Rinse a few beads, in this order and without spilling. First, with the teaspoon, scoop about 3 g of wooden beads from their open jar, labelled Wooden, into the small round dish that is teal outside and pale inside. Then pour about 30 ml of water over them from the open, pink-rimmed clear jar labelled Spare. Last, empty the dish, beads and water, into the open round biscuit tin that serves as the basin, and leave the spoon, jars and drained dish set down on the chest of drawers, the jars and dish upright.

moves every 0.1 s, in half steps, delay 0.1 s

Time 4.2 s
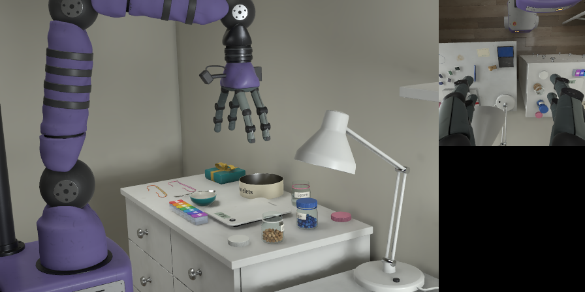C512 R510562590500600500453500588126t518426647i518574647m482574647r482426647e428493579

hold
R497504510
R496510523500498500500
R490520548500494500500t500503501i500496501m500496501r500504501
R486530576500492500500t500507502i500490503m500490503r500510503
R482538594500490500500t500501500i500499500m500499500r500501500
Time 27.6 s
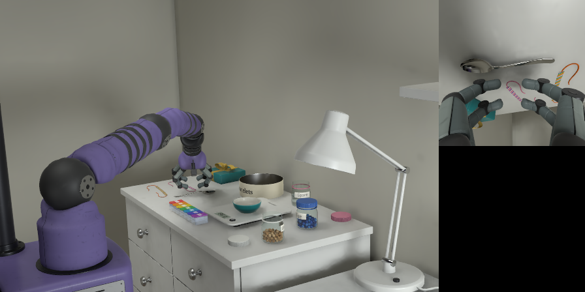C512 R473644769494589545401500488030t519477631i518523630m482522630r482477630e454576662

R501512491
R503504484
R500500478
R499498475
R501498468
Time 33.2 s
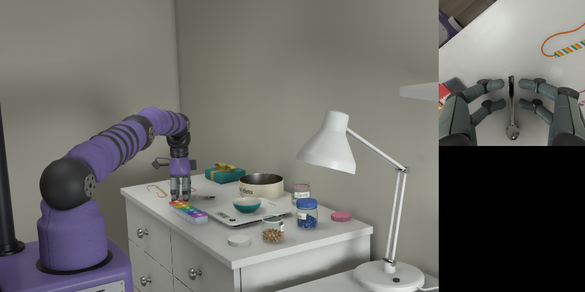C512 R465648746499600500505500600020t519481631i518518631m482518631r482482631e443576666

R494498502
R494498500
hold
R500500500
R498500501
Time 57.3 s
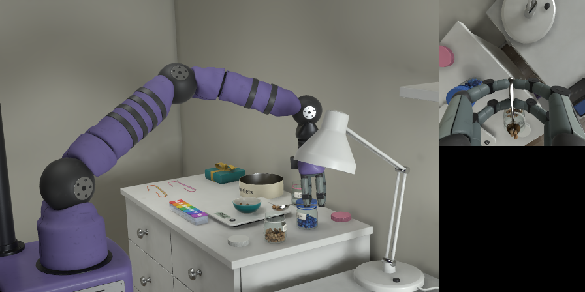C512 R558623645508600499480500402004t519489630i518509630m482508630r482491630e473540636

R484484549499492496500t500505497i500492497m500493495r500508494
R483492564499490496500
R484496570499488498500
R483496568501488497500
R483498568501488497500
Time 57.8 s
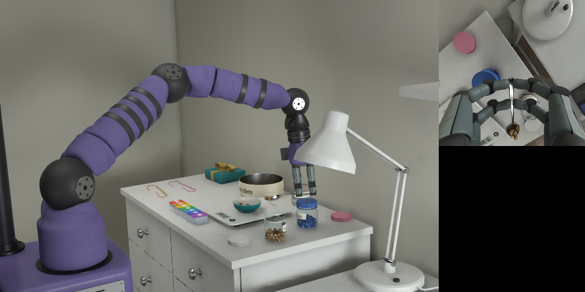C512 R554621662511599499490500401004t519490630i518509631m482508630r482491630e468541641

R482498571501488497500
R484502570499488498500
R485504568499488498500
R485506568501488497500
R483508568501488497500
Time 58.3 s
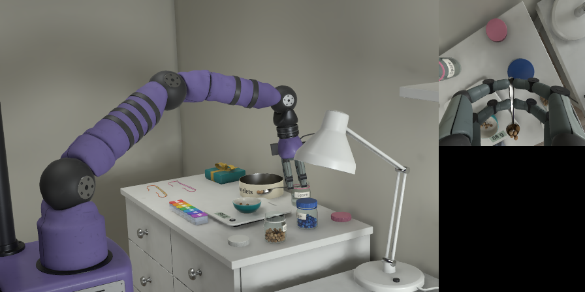C512 R549622681514599500501500400004t519490630i518509631m482509630r482491630e466547646

R484510570501488497500
R484510566500490496500i500491495
R485508557501490491500
R484504549502490489500
R482500539504494483500
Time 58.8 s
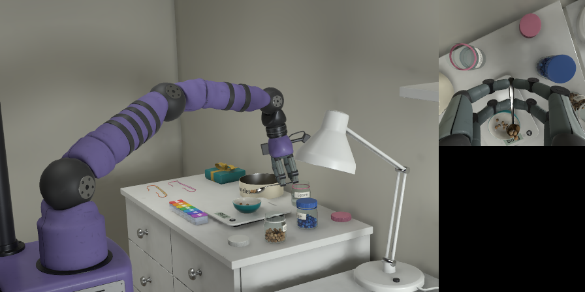C512 R545624699520598502512500401004t519490630i518509631m482509630r482491630e464554651

R485498527504496477500
R482492515505498473500e421472528
R482488504505498468500e411468525
R480486499504498464500
R479484495506500464500
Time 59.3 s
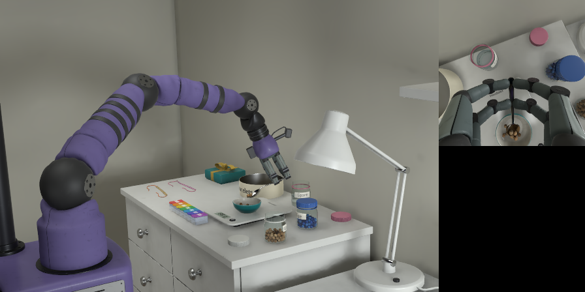C512 R541622703549587507514500401004t519490630i518509631m482509630r482491630e443546657

R477484496506502464500
R477484496504500464500
R475484496504500464500
R475482496506500464500
R475482496506500464500
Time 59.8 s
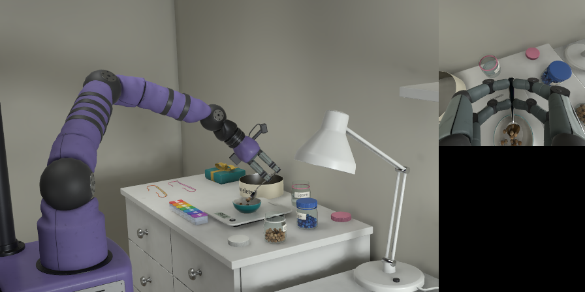C512 R535617702573567511514501401004t519490630i518509631m482509630r482491630e419546661

R475482496504500466500
R478482498504500471500
R484486497504500477500
R490492497501502487500
R497494499
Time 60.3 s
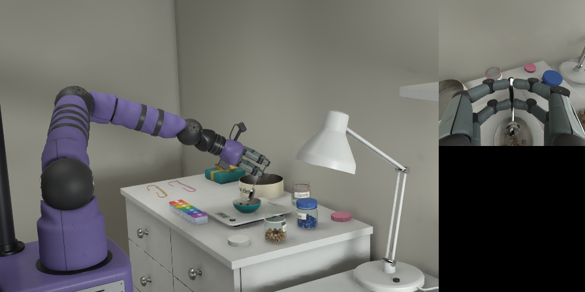C512 R531612701587548513514501401004t519490630i518509631m482509630r482491630e402557664

R500496500
R500498500500500500500
hold
Ri501491494r501508496
hold
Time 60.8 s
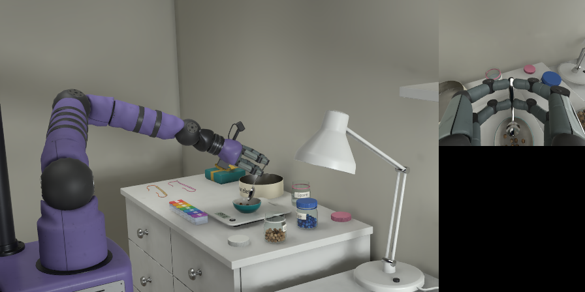C512 R531612701587547513514500401004t519490630i518509631m482509630r482491630e402557664

hold
R500488500
R499474498
R497452497499496503500
R493442492496490506500
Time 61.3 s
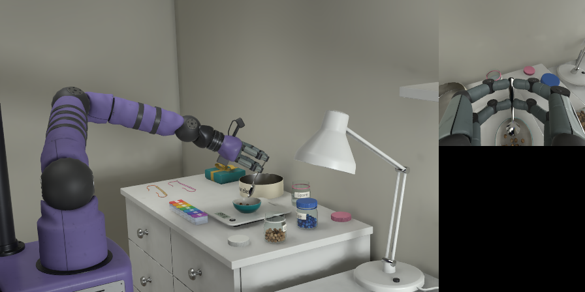C512 R530606701587548514515500401004t519489630i518509631m482509630r482491630e402552663

R483466483492478512500
R474498476487466518500
R466516472485458523500
R463522471484454525500
R465520475486456525500
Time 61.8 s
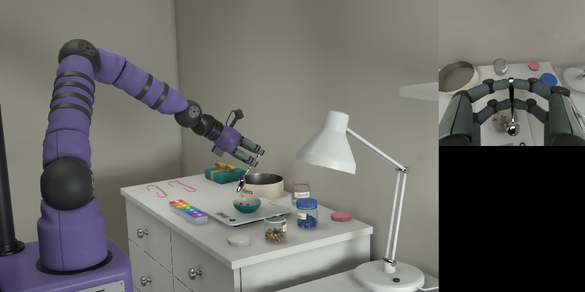C512 R522606695569564532547494412004t519490630i518509631m482509630r482491630e419518641

R466518477486458525500
R466518477485458523500
R469518475484460521500
R467518474482458522500e578484428
R462516474478454521500e567492439
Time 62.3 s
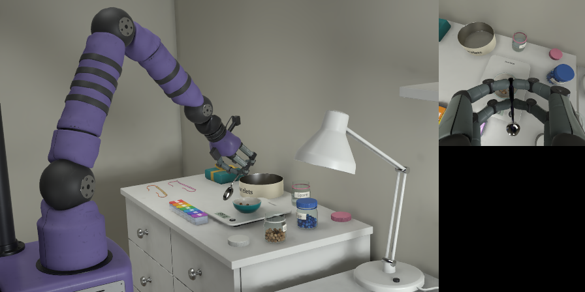C512 R512611689539581543578495438004t519490630i518509631m482509630r482491630e444506616

R462514472475450520500e553498454
R461516470470448518500e538504475
R457516471467448515500
R457510471467446510500
R455514472467446508500
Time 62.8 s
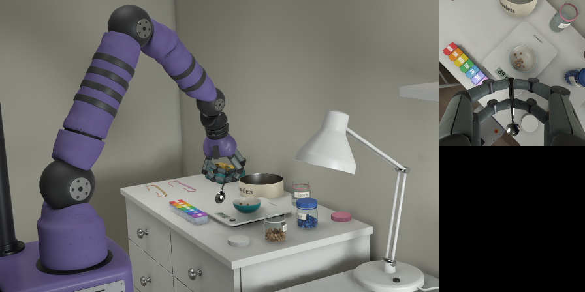C512 R498615680506596527600496491004t519490630i518509631m482509630r482491630e452506610

R458526473468450506500
R462546478471456502500
R467572480475462501500
R473588485480468499500
R479588489484476497500
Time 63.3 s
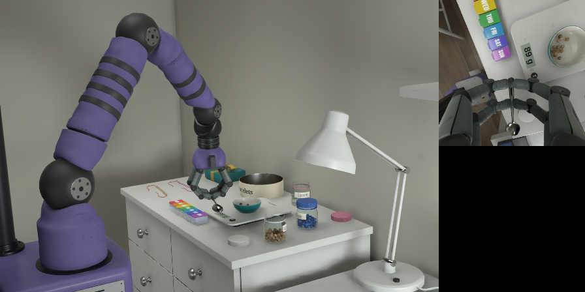C512 R489631674499600506596500527004t519490630i518509631m482509630r482491630e456512619

R486574490489484498500
R492556495495492498500
R497540497497496499500
R497532499
R500524500
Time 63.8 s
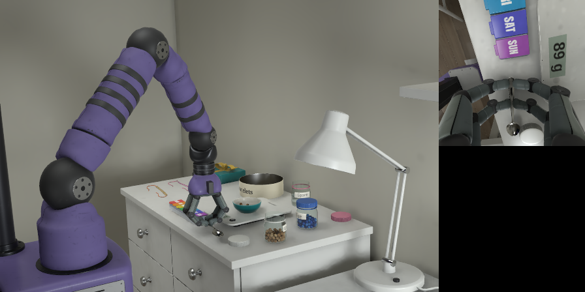C512 R487647673500600499594500535004t519490630i518509631m482509630r482491630e459519627

R500516500
R500508500502500499500
Rt500504498i501490494m501493496r501508496
hold
hold
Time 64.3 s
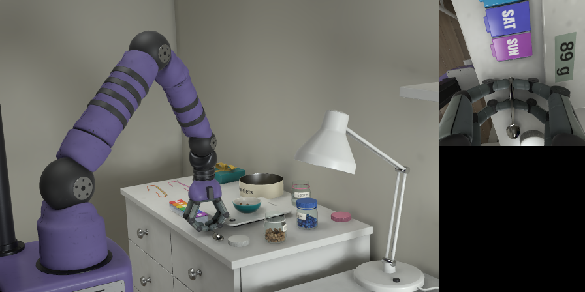C512 R487648673500600500594500535004t519489631i518509631m482509630r482491630e460521628

Rt500502498i500494496m500496498r500504498
Rt500501500i500499500m500499500r500501500
Rt500499500i500501500m500501500r500499500
Rt500498500i500502500m500502500r500499500
Rt500497500i500503500m500503500r500498500
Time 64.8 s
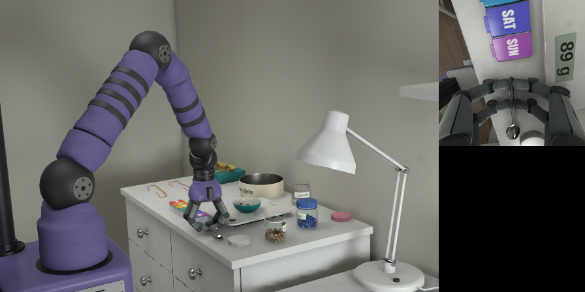C512 R487648673500600500594500535005t519488631i518510631m482510630r482490630e460521628

Rt500495500i500507500m500506500r500494500
Rt500494500i500508500m500507501r500493501
Rt500496500i500506500
hold
Rm500502500
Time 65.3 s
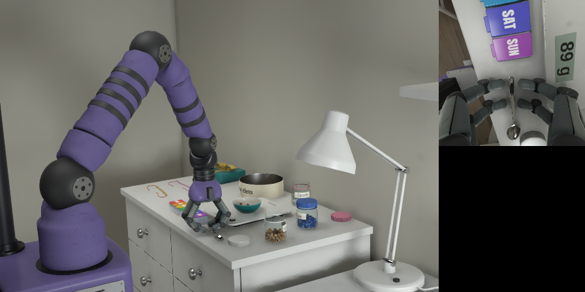C512 R487648673500600500594500535020t519482631i518518631m482517631r482483631e460521628

Rr500499500
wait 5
R500496500
R500488500
R500472500
R500450500
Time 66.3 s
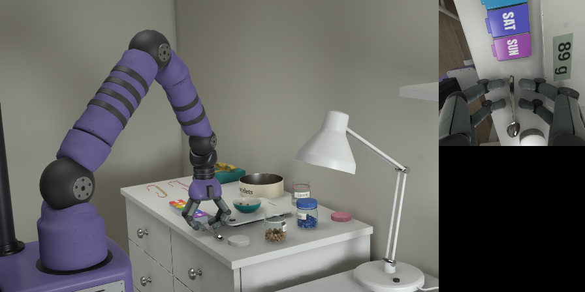C512 R487645673500600500594500535020t519482631i518518631m482518631r482482631e459519627

R500444500
R500458500
R500478500
R500492500
R500496500
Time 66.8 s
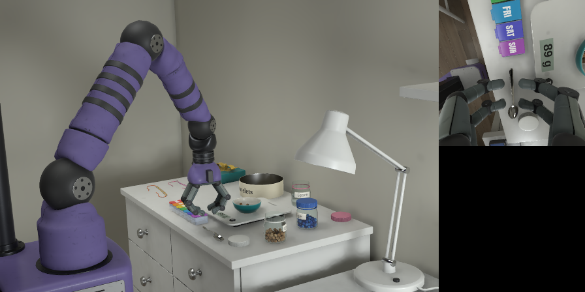C512 R487636673500600500594500535020t519482631i518518631m482518631r482482631e456514623

hold
hold
Rt500499502i500501502m500501502r500498502
Rt500488510i500512510m500512510r500488510
Rt500469517i500532517m500532517r500468517
Rt500457513i500547513m500547513r500453513
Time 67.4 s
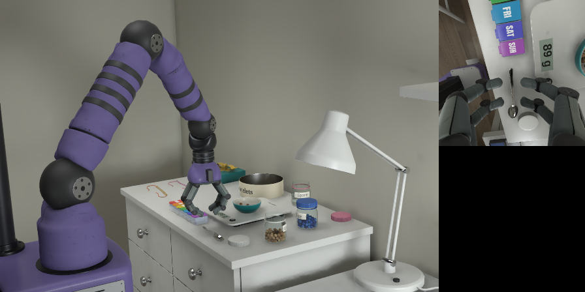C512 R487636673500600500594500535049t519467643i518532642m482532642r482468642e456514622

Rt500464505i500541505m500541505r500459505
Rt500475499i500525499m500525499r500475499
Ri500510498r500490498
hold
hold
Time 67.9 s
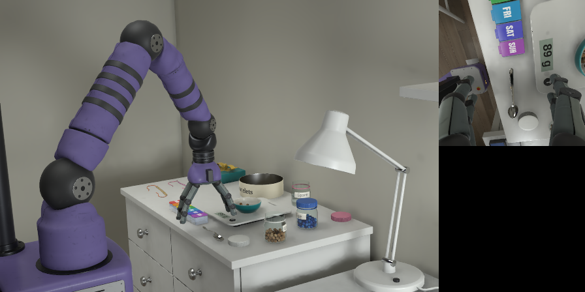C512 R487636673500600500594500535126t519426647i518574647m482574647r482426647e456514623

R504484505497498499500t500503500i500498500m500497500r500502500
R511464511495494498500t500505501i500493502m500493502r500506502
R522436518492488496500t499501500i500498500m500498500r500502500
R531416527487482494500t500505499i500495499m500495499r500505499
R543420541483474489500t500510499i500491499m500491499r500509499
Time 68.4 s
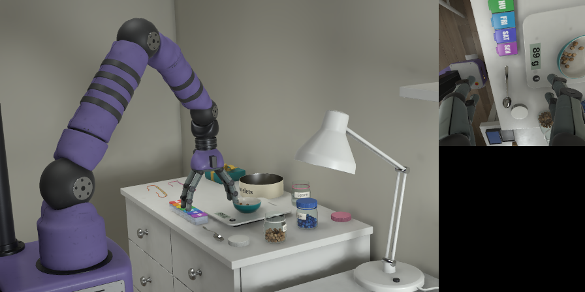C512 R492622677503600494590500543122t518430647i518569648m482569648r482431647e453513622

R554436552480466486500t500510499i500490499m500490499r500510499
R569460564476460481500t500508500i500490500m500490500r500511500
R579478573474454476500t500506500i500489500m500489500r500511500
R583492578474450471500t500505500i500489500m500489500r500512500
R585498579476450471500t500506500i500491500m500491500r500505500
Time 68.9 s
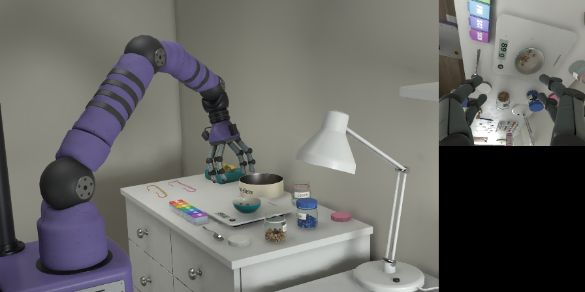C512 R514611696531592477562498578088t519445647i518550647m482550647r482450647e456528638

R587504578479448467500t500507500i500496500m500496500r500505500
R586512577482448464500t500508500i500497500m500497500
R584516575484448463500t500499500i500494500m500494500r500507500
R581526574487450464500t500498500i500499500m500499500r500501500
R571548563492456469500t500499500r500501500
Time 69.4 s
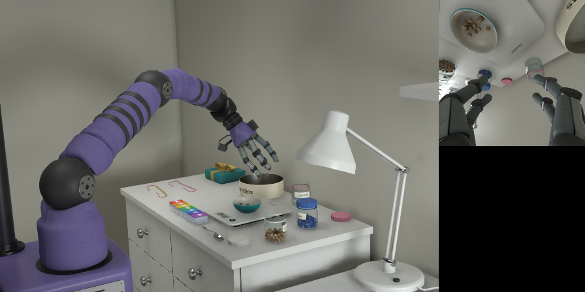C512 R537614715564575485523500597079t519450647i518544647m482544647r482456647e458550653

R558566551496464474500t500506500i500495500m500495500r500505500
R539556535497474482500t500504500i500501500m500501500r500499500
R520538518500484489500
R507518508
R502508506
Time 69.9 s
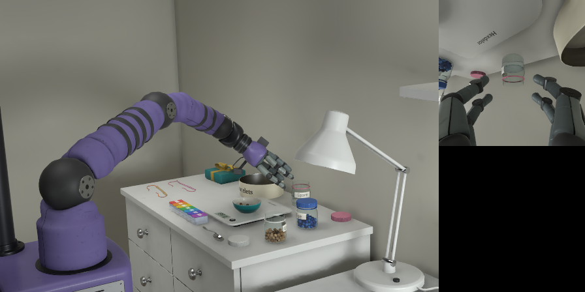C512 R547626723576564497503500600076t519454647i518545647m482545647r482455647e459560656

hold
R498500501
R500502500
R504506499
R510514498
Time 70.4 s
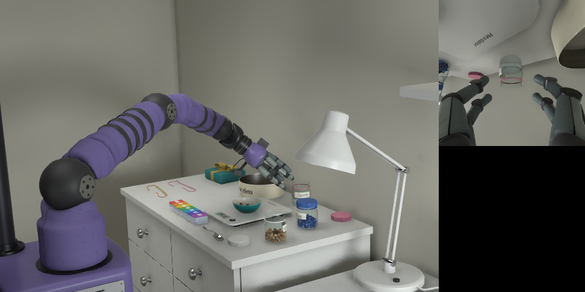C512 R547627724576564498503500600076t519454647i518546647m482546647r482455647e459561657

R521528499
R531540497
R533542496
R531536497
R526530501
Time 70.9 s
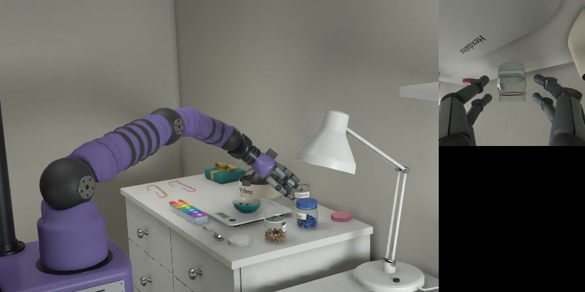C512 R554636723576565498503500600076t519454647i518546647m482546647r482455647e464574657

R522522500
R515514499
R504506500
R503502501
R503502497
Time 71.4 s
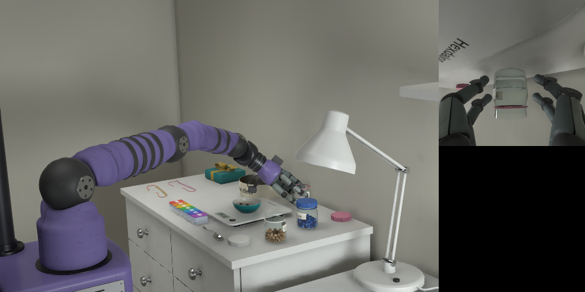C512 R558640724576565498503500600076t519454647i518546647m482546647r482455647e466583656

R503498497
hold
hold
hold
hold
R496498501
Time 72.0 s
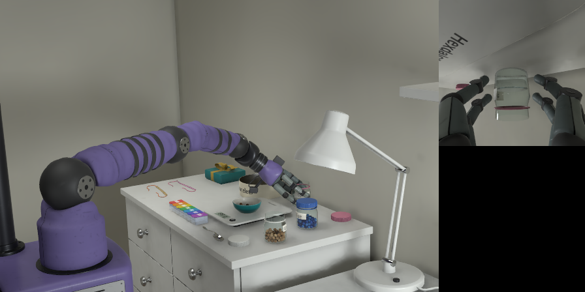C512 R558640723576565498503500600076t519454647i518546647m482546647r482455647e466583656

R494498502
R495498504
R497498499
hold
hold
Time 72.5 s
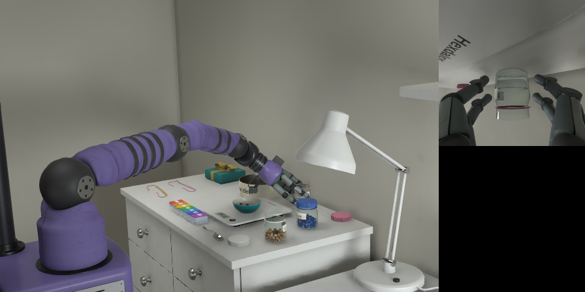C512 R558640723576564498503500600076t519454647i518546647m482546647r482455647e466581656

R498502505t500505500i500496500m500496500r500505500
hold
Rt500504500i500496500m500496500r500505500
Rt500505500i500495500m500495500r500505500
Rm500495500r500505500
